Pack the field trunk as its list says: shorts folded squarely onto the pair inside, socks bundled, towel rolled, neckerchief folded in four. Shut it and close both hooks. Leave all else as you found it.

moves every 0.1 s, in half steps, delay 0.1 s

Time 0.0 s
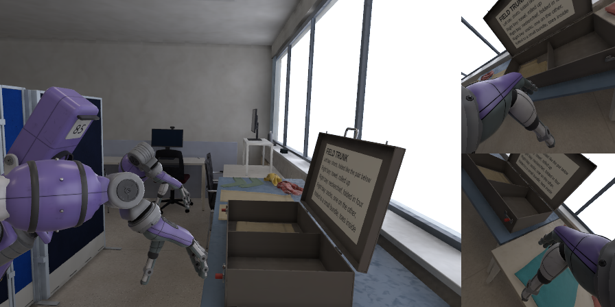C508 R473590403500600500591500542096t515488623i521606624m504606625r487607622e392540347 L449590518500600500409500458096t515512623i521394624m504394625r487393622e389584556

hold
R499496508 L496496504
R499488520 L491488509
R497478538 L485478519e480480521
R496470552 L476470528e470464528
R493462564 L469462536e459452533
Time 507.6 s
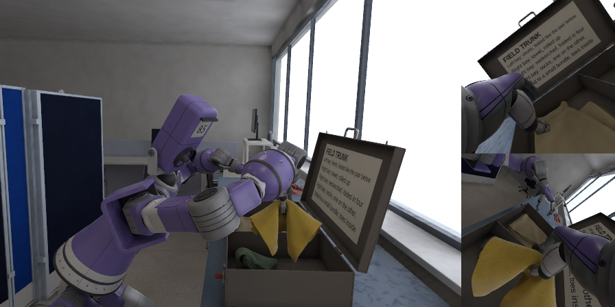C508 R545579486515598512495489599010t520527626i521553626m503550626r487547621e493558410 L533585577541591496410542509059t515490624i521416625m504416625r488415622e445575637

R507546482501500508500e495518490
R507544484501500508500e497518492
R507546486501500508500
R507548488502500506500
R505550490500502506500
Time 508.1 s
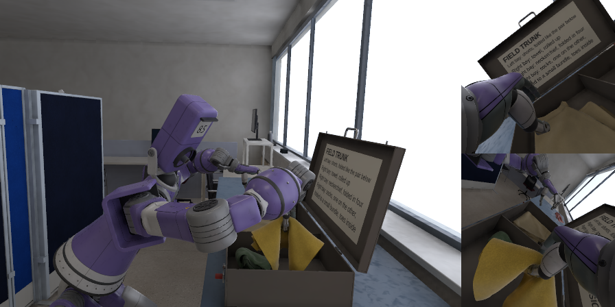C508 R547591482507599514496486599010t520527626i521553626m503550626r487547621e493564407 L533585577541591496410542509059t515490624i521416625m504416625r488415622e445576637

R503550492500500506500
R502548494499500508500
R502548496497500508500
R502550494496500506500e502512500
R501548490492500503500e504508502
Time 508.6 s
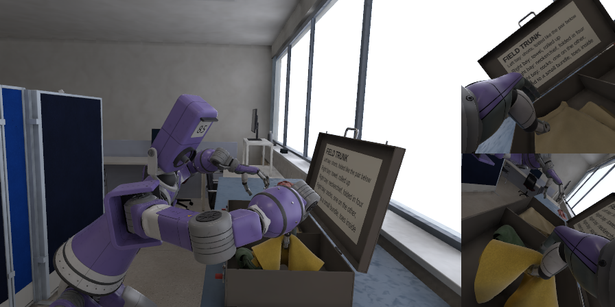C508 R547604480501599513497487599010t520527626i521553626m503550626r487547621e493570406 L533585577541591496410542509059t515490624i521416625m504416625r488415622e445576637

R501546486486500503500e502500502
R501544484482500501500
R503538484482500499500t497520494
R501532486484500499500
R501524490486500499500
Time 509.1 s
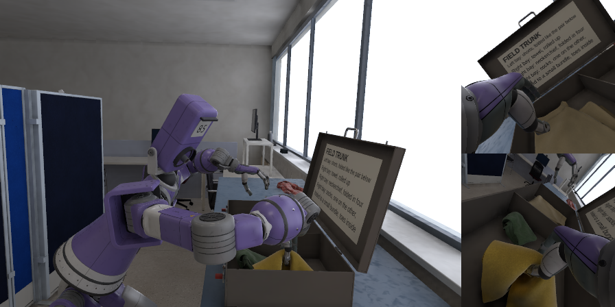C508 R548616476500600500497500600010t519526626i521553626m503550626r487547621e494571407 L533586577541591496410542509059t515490624i521416625m504416625r488415622e445575637

R500516494490500499500i499488496
R500506498
hold
hold
Ri500489496
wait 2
R500502500t497520495i499491497m501495498r500501500
R500502502t497517496i500496498m501500498r500504500
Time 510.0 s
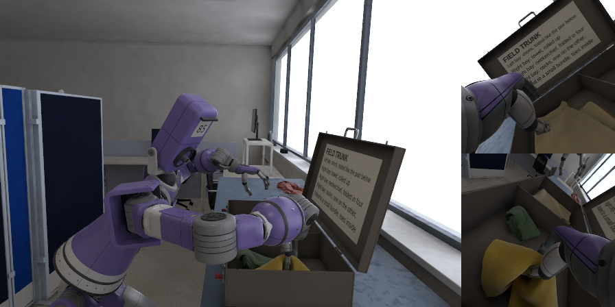C508 R548619475500600495498505600010t519525626i521552626m503550626r487547621e494571407 L533585577541591496410542509059t515490624i521416625m504416625r488415622e445575637

R500502502t496508498i500509500m501510499r500513500
R500502504t496512498i500507500m501506499r500508500
R500502504502500502500t496507499i500509498m501510500r501509500
Rt496508499m501505500
R500502502t496500499i500507497m500509499r500508500
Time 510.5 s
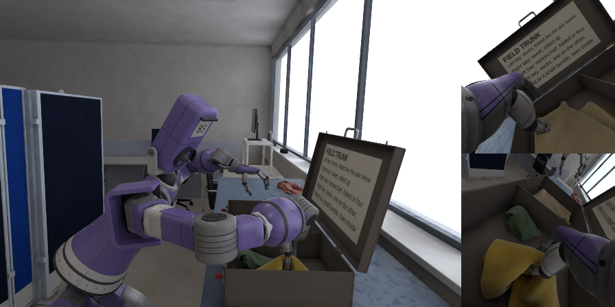C508 R548620475500600495498505600015t517530625i521562626m504560626r487558621e495571408 L533585577541591496410542509059t515490624i521416625m504416625r488416622e445575637

Rt497502498i500503498m500504499r500504500
R500502504502498498500t497495498i500507498m500509499r500507500
R500502504t498495499m500506500r500504500
R500502502502500500500t499488499i500510500m500508500r500509500
R500502502t501491500i500503501m500502500r500506500
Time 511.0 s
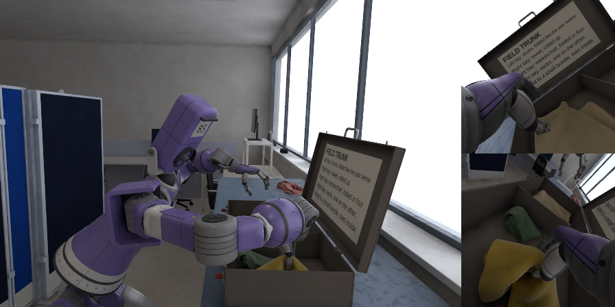C508 R548620476500600497497503600028t513528623i521571623m504572625r488567621e495572408 L533585577541591496410542509059t515490624i521416625m504416625r488415622e445575637

R500502502t502489501i500505502m500505501r500510500
R498504504t502495501m500503500r500506500
Rt501494501i500505501m500506500r500507500
R500502502502500500500t501498500i500502500m500502500r500502500
R502502502t500494500i500505500m500505500r500506500
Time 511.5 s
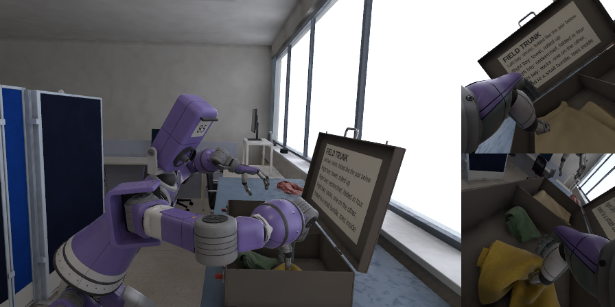C508 R547621477500600497497503600048t515516624i521578625m504578625r488578621e495572408 L533585577541591496410542509059t515490624i521416625m504416625r488416622e445575637

R500502502t500498500i500502500m500502500r500502500
R500502504t500494500i500506500m500506500r500506500
R500502504502500500500t500498500i500502500m500502500r500502500
R500502502t500493500i500506500m500506500r500507500
R500502502t500498500i500501500m500502500r500502500
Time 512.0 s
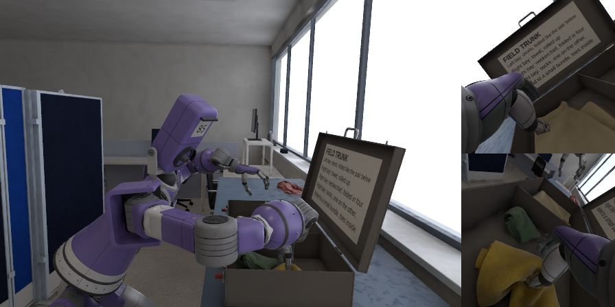C508 R547621478500600499497501600060t515510624i521585625m504584625r488585621e495573408 L533585577541591496410542509059t515490624i521416625m504416625r488416622e445575637

R500502502t500493500i500506500m500507500r500506500
R500502504t500498500i500502500m500502500r500501500
R500502504502500500500t500493500i500507500m500507500r500507500
Rt500498500i500502500m500502500r500502500
R500492500t500493500i500507500m500507500r500507500
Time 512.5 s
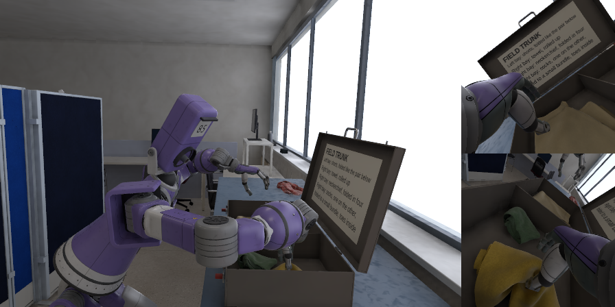C508 R547622479500600499497501600072t515503624i521590625m504590625r487591622e495573408 L533585577541591496410542509059t515490624i521416625m504416625r488415622e445575637

R500478502
R500462504m500504500
R502450504e502476504
R504442502e504468506
R506438502
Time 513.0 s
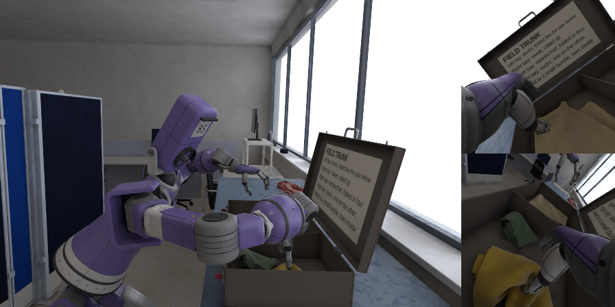C508 R547615479500600500497500600085t515496624i521597625m504597625r487597622e495570409 L533586577541591496409542509059t515490624i521416625m504416625r488416622e445575637

R508436501
R510436499
R510442499
R510454499
R508466499
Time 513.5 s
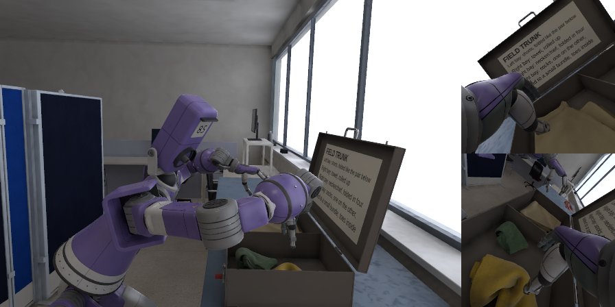C508 R550598479500600500497500600086t515496624i521597625m504597625r487597622e497564411 L533585577541591496410542509059t515490624i521416625m504416625r488416622e445576637

R504476498
R502488498
hold
hold
hold
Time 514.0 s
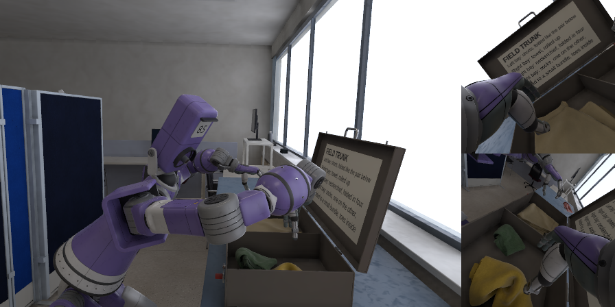C508 R551593479500600500497500600086t515496624i521597625m504597625r487597622e498562413 L533585577541591496410542509059t515490624i521416625m504416625r488415622e445576637

R500504498500504498500t500506500i500494500m500494500r500494500
R502508496498510496500t500511500i500489500m500489500r500489500
R505514492496516494500t500512500i500488500m500488500r500488500e483498483
R507518492497522492500t500511500i500488500m500488500r500488500e478494478
R507522490497526490500t500502500i500499500m500497500r500494500
R507526488497528488500t500505500i500497500m500499500r500495500
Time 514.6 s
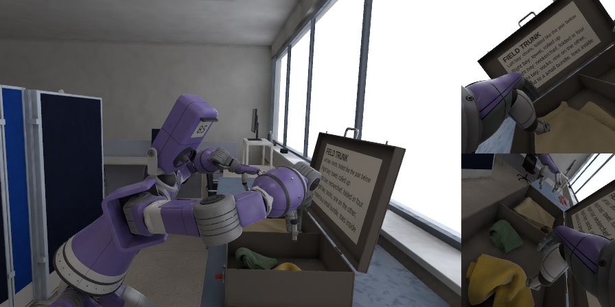C508 R552595478504600498508502600060t515509624i521584625m504584625r487584622e495562410 L533585577541591496410542509059t515490624i521416625m504416625r488416622e445576637

R507524488497528488500t500501500i500498500m500498500r500498500
R507524490497528490500t500504500i500495500m500495500r500497500
R509526491497528490500t500504500i500496500m500495500
R509528489495530490500t500502500i500499500m500499500
R507526488495530488500t500507500i500496500m500499500
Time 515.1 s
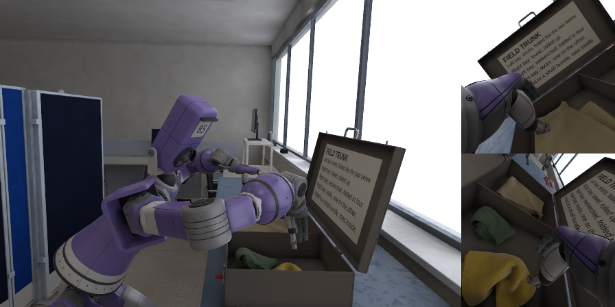C508 R554602475513599492534503594051t515513624i521579625m504579625r488579622e490563405 L533585577541591496410542509059t515490624i521416625m504416625r488415622e445576637

R507524490497528488500t501500500i500499500
R509524491497528488500t500504500i500497500m500498500
R509526491495528490500t500499500i500501500m500499500e494498496
R507526488495528490500e496498498
R507526490497528488500i500501500e498498500
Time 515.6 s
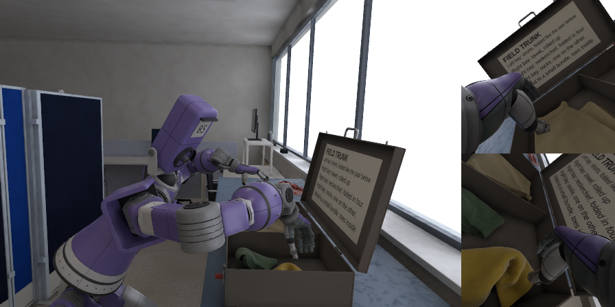C508 R557609471519597483558502581044t515517625i521576625m504577625r488578622e487563402 L533585577541591496410542509059t515490624i521416625m504416625r488415622e445575637

R509526491497528488500
R509524491497530490500
R509526491495530490500
R509526491495528488500
R507524492497524490500
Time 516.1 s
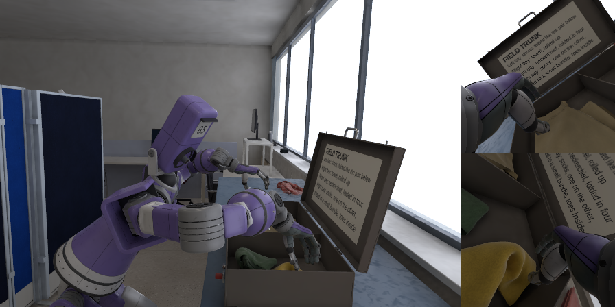C508 R559616468523594474578498563046t515516625i521577625m504577625r488578622e488564403 L533585577541591496410542509059t515490624i521416625m504416625r488415622e446576637

R507520492497522492500
R504514494496516494500
R502512496498510496500
R500518498500506496500
R500526498502502496500
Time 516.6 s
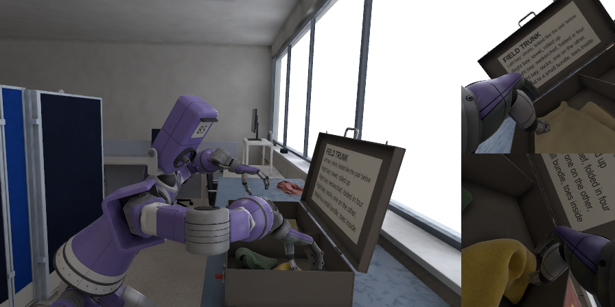C508 R561620466525591467587493549046t515516625i521577625m504577625r488578622e491566405 L533585577541591496410542509059t515490624i521416625m504416625r488415622e446576637

R500530500502500496500
R500530500502500496500r500499500
R500530500502500496500
R498530500502500496500
R498530500502500496500e498512496
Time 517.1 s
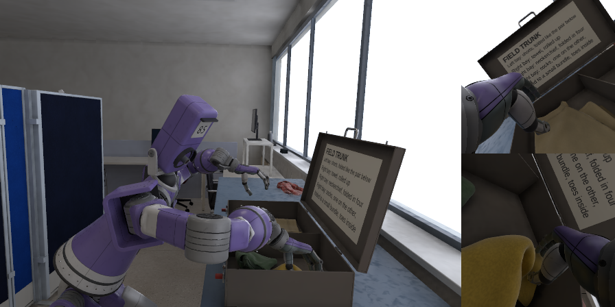C508 R561628466528591469587490547046t515516625i521577625m504577625r488578622e491571404 L533585577541591496410542509059t515490624i521416625m504416625r488415622e446576637

R500530500500500496500t500503500i500497500m500497500r500497500e502510500
R500520500t500504500i500498500m500499500r500494500
R502510500500500502500t500508499i500495500m500498500
R502506500498498504500t501512498i500493499m500497499r500496500
R502506500498498506500t501511498i500492499m500496499r500497500
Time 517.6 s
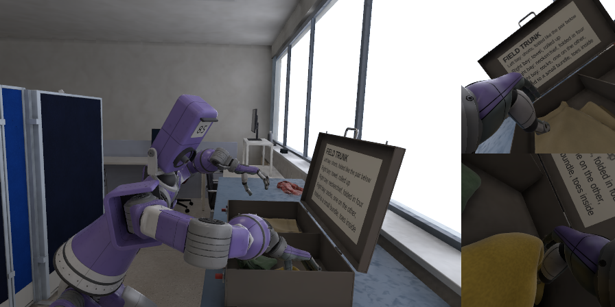C508 R561633466530590470587487547041t515520624i520576625m504576625r488573622e491573404 L533585577541591496410542509059t515490624i521416625m504416625r488416622e446576637

R500506500498500506500t501508498i500493499m500496499r500497500
R500504500498500506500t501506499i500493499m500497500r500497500
R502506500495500508500m500497500r500497500
R502506500495500508500i501494499
R502506500495500510500t500504499i501494499m500498500r500498500
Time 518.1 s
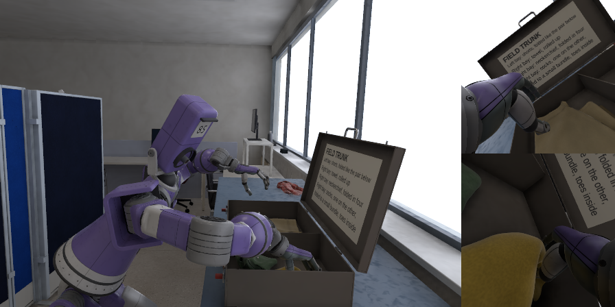C508 R561633467527591468587491548025t516530623i520571624m504570624r488568622e492572406 L533585577541591496410542509059t515490624i521416625m504416625r488415622e446576637

R500506500495500510500t500505499m500498500r500498500
R500506500i500494500
hold
Rt501505499i500494500m500498500r500499500
Rr500498500
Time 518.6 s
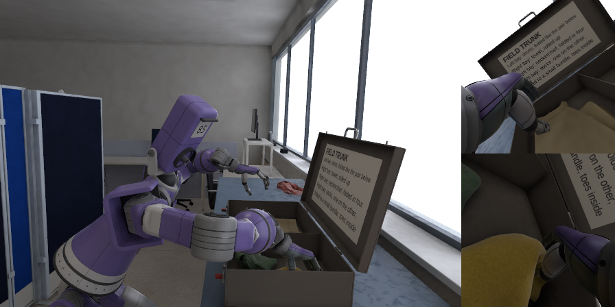C508 R562632467523591466587496548021t515532623i520568625m504567624r488565622e494571407 L533585577541591496410542509059t515490624i521416625m504416625r488416622e446576637

Ri500494499m500498500
Rt501506499i500494499m500498500r500498500
hold
Ri501493499
Rt501506499m500498500r500499500
hold
Ri500493499r500498500
Rt501507498m500498499
Ri500492498 L500500498t500496500i500503500m500503500r500503500
R498506498500498502500r500499500 L501500492500504502500i500501500m500501500r500505500
R500502500500496502500m500498500 L501500482502510504500t500492500i500504500m500502500r500504500
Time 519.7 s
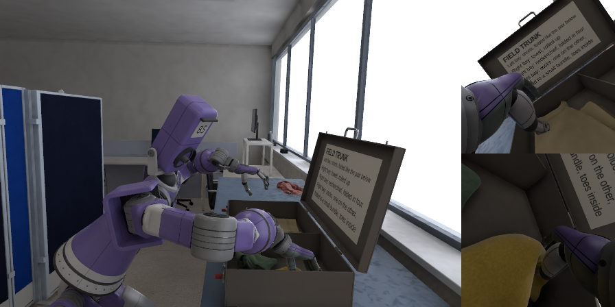C508 R562632467523591466587496548017t515533623i521566625m504564624r488561622e494571407 L533585577541591496409542509057t515489624i521417625m504417625r488417622e446576637

R500498502500492502500i500493499 L504500472502518504500t500498500m500503500
R502494504498488502500 L503500464502522506500t500497500m500502500
R502490506498486502500t501507498 L501500458503526508500t500501500m500502500
R504486506500484502500t501508498r500499500 L503498454503528510500t500501500m500502500
R504484506500484500500i500493498m500498499 L504498450503528510500
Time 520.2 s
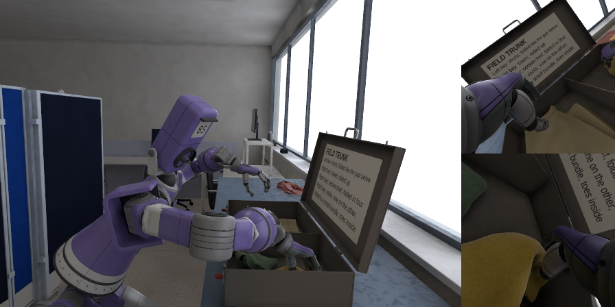C508 R562630468526591467582497556016t515533623i521565625m504563625r488560622e493570406 L533585568535593491411536527050t515485625i521420625m504419625r488420622e452576636

R506484506500484500500 L504500450503528508500m500501500
R504486506500484500500 L502500448503530508500
R506486506502484500500m500498500e492486497 L502500444503530510500
R506490504502482504500e494488498 L502500442505528508500
R508490505504480506500e496488500 L502502442508528507500
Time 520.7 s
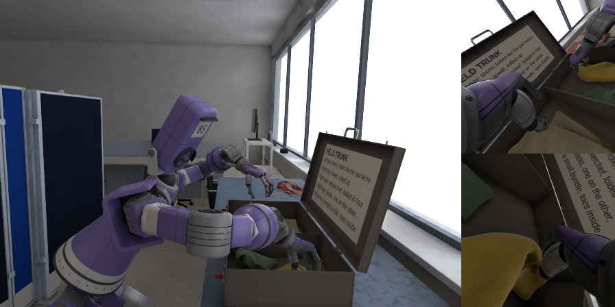C508 R564627470530591472573497568014t515534623i521564625m504563625r488559622e491568405 L533585553523596486418527551050t515485625i521420625m504421625r488420622e465577632

R508494505505480510500r500499500e498494500 L502504440512528503500
R512494505507478511500e500492502 L502504438512528503500
R512496503507478511500e504498504 L501504434512528503500
R512496503505478510500 L501504434512528501500
R512498505505478512500 L501506432514528501500e557488454
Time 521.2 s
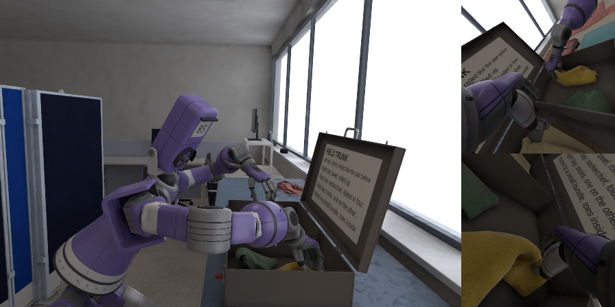C508 R566625471526595482559499581014t516534623i521564625m504563625r488559622e491566405 L533586537517598492433518573050t515485625i521420625m504421625r488420622e482576623

R512498505507476513500 L499506430514528503500e558486448
R512500503507476511500t500507498 L501506432512526503500e552486448
R512500503505476510500 L501506432512528503500
R514500503501476510500 L501510428514526505500
R514502505499474510500 L502516422513524509500
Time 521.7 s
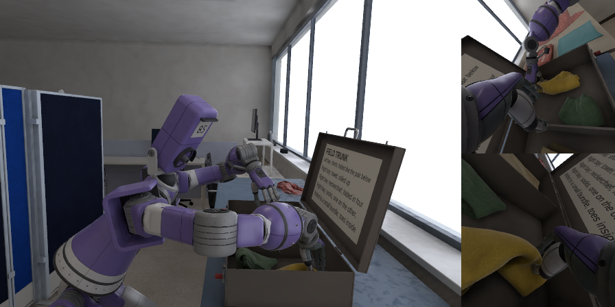C508 R569625473518598492540500592013t517535623i521564625m504563625r488559622e495568408 L533588519513599500454506589050t515485625i521420625m504421625r488420622e497572608

R514506505497472508500 L504520418511524511500
R512506505496470506500t499507498m500498499 L504524418511522513500
R512506505493470508500 L502526416513522513500
R512508503493470508500 L502524418513522513500
R512506505496474506500e525502536 L503520428511520511500e522492417
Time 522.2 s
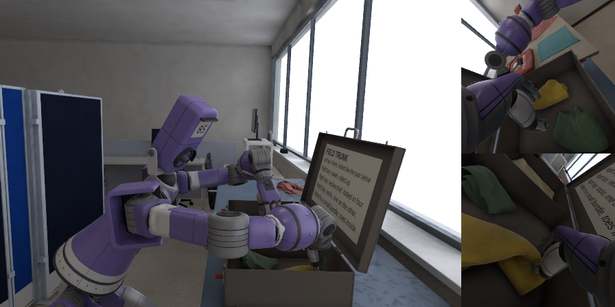C508 R572626474513599493515506599013t517535623i521564625m504562624r488559622e502572415 L533594498503599510474491596050t515485625i521420625m504421625r488420622e510571585

R510506505498478506500 L502518438509518509500e515492427
R506502502498484504500i500494499 L501512458506512506500
R504504502498490502500 L500510470504508504500
R502502500498494500500 L501506486
Rt499507498i500493498r500499500
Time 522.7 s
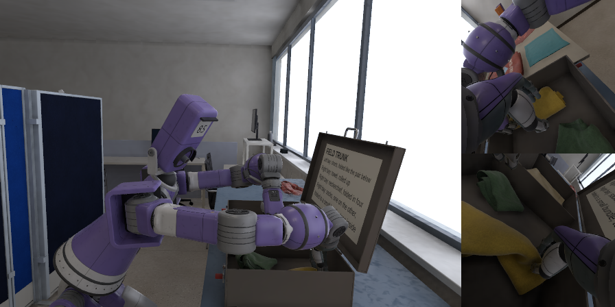C508 R574628475511599493499508600013t517535623i521563625m504562624r488559622e507573423 L534598485498598517487482598050t515485625i521420625m504421625r488420622e513570568

Rm500498500 L500500500
hold
Lt500498500i500502500m500502500r500502500
Rt498508498 L500508494t500496500
L503518488500498498500t500499500
Rm500498499 L503528482498496498500
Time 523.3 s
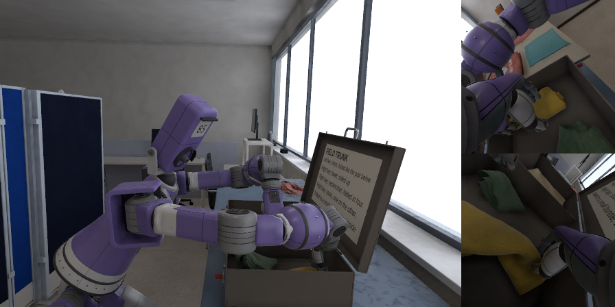C508 R574628475511599492498508600012t518535623i521563625m504562625r488558622e507573423 L534599484498599517487483598046t515483625i521422625m504422625r488421622e514570567

Rr500499500 L504536476498496498500
L504544472498496496500
L506550468498494496500
L506552468496494496500
L506550468496494496500
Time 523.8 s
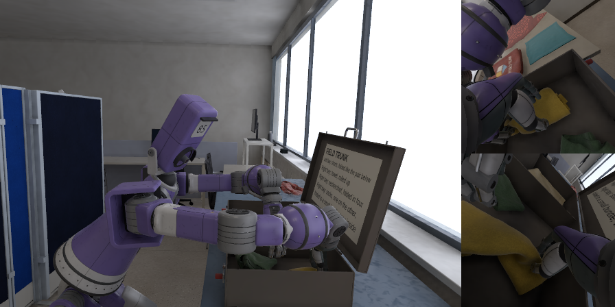C508 R574628475511599492498508600012t518535624i521563625m504561625r488557622e507573423 L535610477500599516482485597047t515484625i521422625m504423625r488422622e514575563

L504544472498496496500e501512482
L504536476498496496500e501508484
L501528482
L503520488498498498500
L502522494
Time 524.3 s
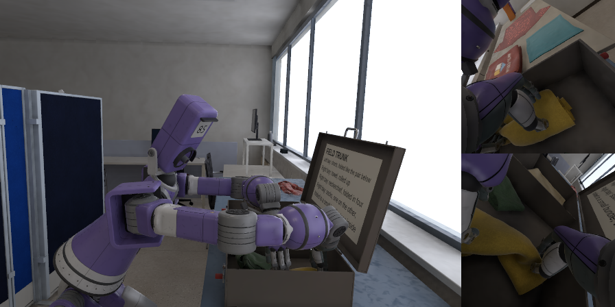C508 R574628475511599492498508600012t518535624i521563625m504561625r488557622e507573423 L536620471502599514478487597047t515484625i521422625m504423625r488422622e514580559

L500526498t500499500r500501500
L500528500502500500500i500501500
L500528500
L500530500502500500500
L500530500502500500500t500499500i500501500m500501500r500502500
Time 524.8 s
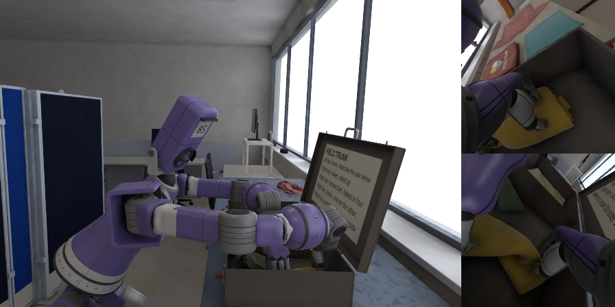C508 R574628475511599492498508600012t518535624i521563625m504561625r488557622e507573423 L536627470502599515478486597045t515483625i521423625m504423625r488422622e514583558

L500528500502500500500r500501500
L500528500502500500500t500497500i500503500m500503500r500503500
L500520500t500496500m500501500r500505500
L500508502500500500500t500492499i500505500m500502500r500505500
L500506504498500500500t501488498i500506499m500503500r500505500
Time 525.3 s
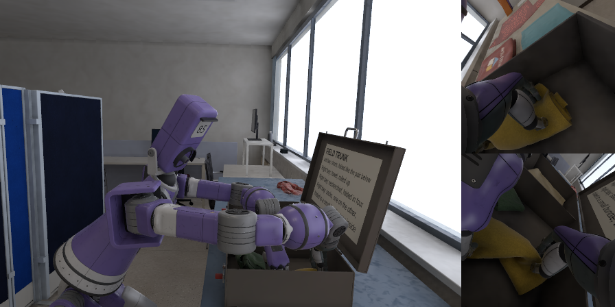C508 R574627475511599492498508600012t518535624i521563625m504561625r488557622e507573423 L536632470503599516478485596040t515481625i521426625m504426625r488427622e514587558

L500506504t501488498i500506499m500504500r500504500
L500506504498500500500t501490498i500506499m500504500r500504500
L498506504498500500500m500503500r500504500
L498506504496500500500t500493499i500505500m500503500r500504500
L500506504496500500500t501493499i500505499
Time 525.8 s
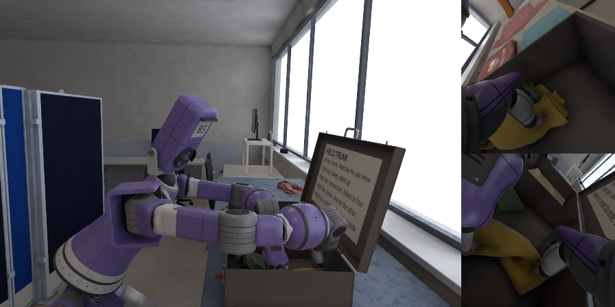C508 R574628475511599492498508600012t518535624i521563625m504561625r488557622e507573423 L536632471504599513478488597026t515472623i521432625m504431624r488432622e514588560

L500504504496500500500m500503500r500503500
L500504504496498500500t501492499i500505499m500503500r500504500
L500506504t501492498
Li500505499m500503499r500504499
L500504502500500502500t501492498r500504499
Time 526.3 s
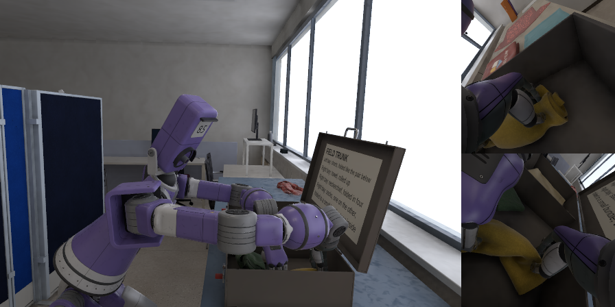C508 R574628475511599492498508600012t518535624i521563625m504561625r488557622e507573423 L536632471505599510477492597022t515470623i521434625m504433625r488434622e514589562

Lm500503500
hold
hold
Lt501491498i499505499
hold
Lm500502499r500503500
Lm500503499r500504500
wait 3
R500496502500500502500 L498498504500502500500
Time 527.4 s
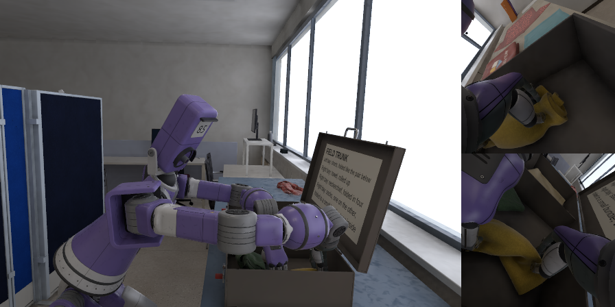C508 R574628475511599492498508600012t518535624i521563625m504561625r488557622e507573423 L536632471504599509478492597020t515470623i521435625m504435624r487436623e514589562

R500490502 L494492506500504502500i500505499
R500484504502500504500 L491482507498506502500
R498478506 L487472509498508502500t501491498
R495474508502500504500 L485466511498510502500
R493470508502500504500 L485462511496510502500e501480516
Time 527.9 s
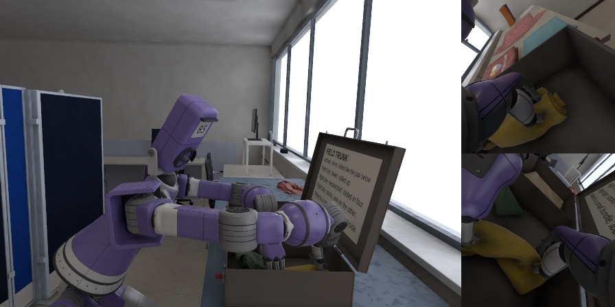C508 R573624476508599493498507600012t518535624i521563625m504561624r488557622e507572424 L534628473504600508483493598018t515469623i521436625m504435624r487437623e514588564

R495470508504500506500 L485460511496512504500t501491498i500505499r500503499
R495468508 L485460513496510504500m500502500
R497468508504500504500 L485462513496508504500
R497468508504500504500 L485460513496508504500i500506499m500503500
R497466508506500506500 L487460513496506504500
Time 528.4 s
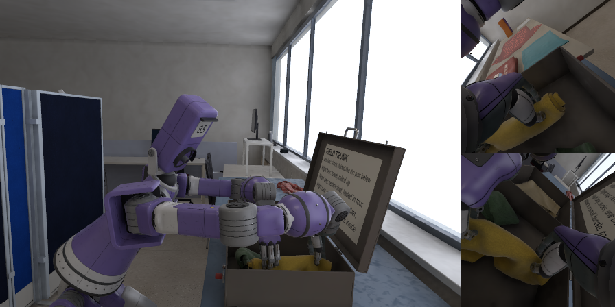C508 R572616478504600496498504600012t518535624i521563625m504561624r488557622e508569425 L530618476502600504492496600017t515468624i521436625m504436625r487438622e514584569

R497466510e503480510 L489462513496506502500t501491497r501503499
R497468510504500504500 L489466513498506502500t501490497i500506498m501503499
R497474508504500504500 L491472511498504502500
R500482504 L493480508498504504500
R502486502 L496486504
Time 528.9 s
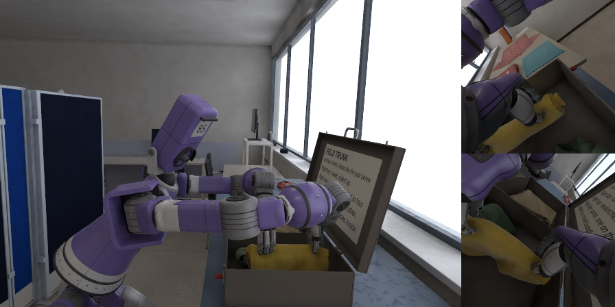C508 R570608480500600499497501600011t518535624i521563625m504561624r488557622e508566427 L528608479501600500497500600016t515468624i521437625m504437625r488439622e513581572

L496494502
hold
hold
hold
Rt498508498
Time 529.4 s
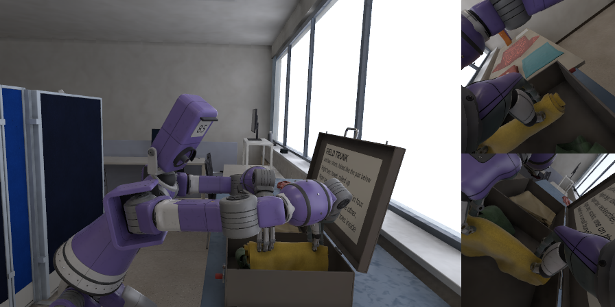C508 R570607481500600499497501600011t518535624i521562625m504561624r488557622e508565427 L528607480500600500497500600016t515468624i521437625m504437625r488439622e513580573

L498500498
Rm500498500
Rt498508497i499493498
Rr500499500
Rm500497499
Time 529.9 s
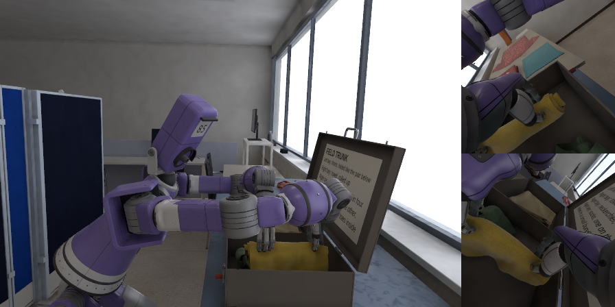C508 R570607480500600499497501600011t518536624i521562625m504561625r488557622e508565428 L528607480500600500497500600016t515468624i521437625m504437625r488439622e513580572

hold
hold
hold
hold
Le499476508
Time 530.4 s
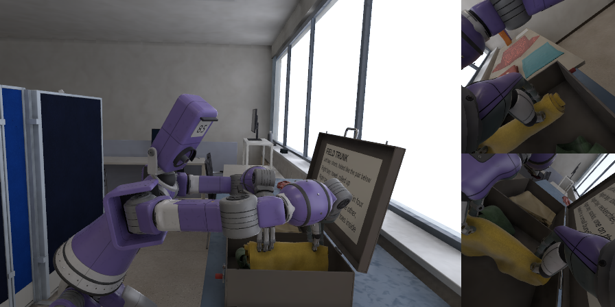C508 R570607481500600499497501600010t518536624i521562625m504560625r488556622e508565428 L528607480500600500497500600016t515468624i521437625m504437625r488439622e513580572

Le497450516
Le495440514
Le493442510
Le494452506
hold
